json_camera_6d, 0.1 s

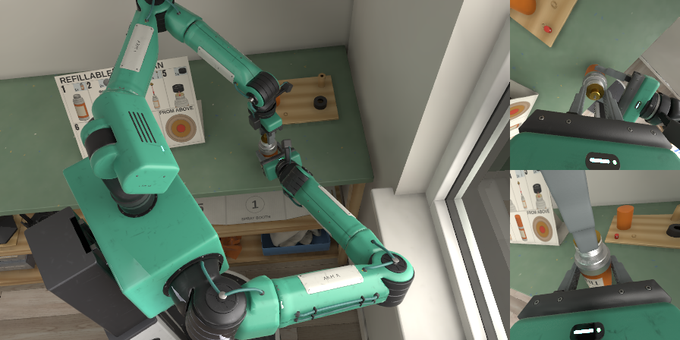R 43 -62 1485, -37 -46 81, 90 -41 18, 57. L 35 -103 1424, 8 52 85, 54 69 -48, 34. Base. Camera 1327, -8 -52 -85
{"right": {"position": [0.043, -0.062, 1.485], "rotation": [-0.248, -0.790, -0.561, 0.897, -0.406, 0.175], "gripper": 0.057}, "left": {"position": [0.035, -0.103, 1.424], "rotation": [0.838, -0.496, 0.227, 0.540, 0.693, -0.478], "gripper": 0.034}, "base": [0.000, 0.000, 0.000]}

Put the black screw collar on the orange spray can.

{"right": {"position": [0.043, -0.061, 1.484], "rotation": [-0.247, -0.789, -0.562, 0.897, -0.406, 0.176], "gripper": 0.047}, "left": {"position": [0.033, -0.112, 1.409], "rotation": [0.838, -0.497, 0.226, 0.540, 0.693, -0.478], "gripper": 0.034}, "base": [0.000, 0.000, -0.001]}
